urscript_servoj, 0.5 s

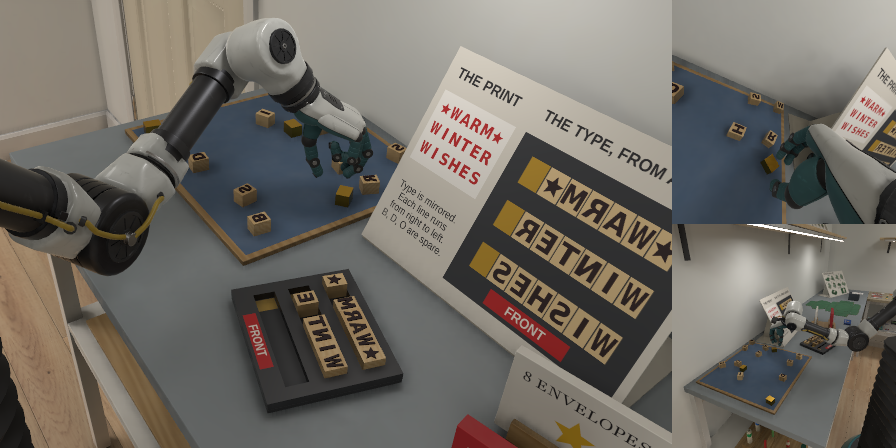R joints 41 1 75 -27 -88 46, 613 -321 75, 0 0 -100, 62 -78 0, 28, tips 15 25 125, 23 69 126, 6 68 125, -10 40 66, -21 39 59. Torso joints 312. Base. Camera -194 -675 635, 73 31 -60, 43 -90 6
servoj([0.7177, 0.0173, 1.3140, -0.4774, -1.5324, 0.8025])
rq_move(180)
set_thumb([0.015, 0.025, 0.125])
set_index([0.023, 0.069, 0.126])
set_middle([0.006, 0.068, 0.125])
set_ring([-0.010, 0.040, 0.066])
set_little([-0.021, 0.039, 0.059])
set_torso([0.312])
set_base([0.000, 0.000, 0.0000])

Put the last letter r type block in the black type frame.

rq_move(181)
set_little([-0.022, 0.039, 0.059])
set_base([0.012, -0.012, 0.0001])
